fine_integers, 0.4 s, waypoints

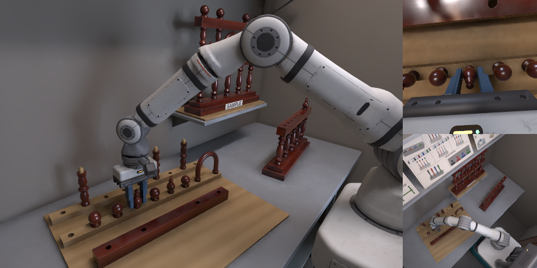R 613 325 46, 0 0 -100, 13 99 0, 29. Base. Camera 94 684 494, 59 -72 -36, -76 -65 6
61273,32503,4560,-1977,-31322,-72,2944,0,0,0

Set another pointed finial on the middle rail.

61294,32509,5109,-1978,-31324,-73,0,0,-2,0
